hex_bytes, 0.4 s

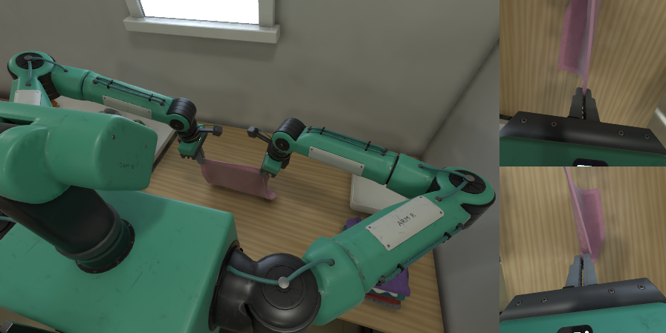R 9 672 533, -34 93 17, 29 -7 96, 4. L -202 671 594, 7 100 6, -28 8 -96, 3. Base. Camera 871, -4 77 64, 100 5 0

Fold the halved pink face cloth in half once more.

7625BC97C7828047B8FFF7E9A4599888C7F9810FF2800800800
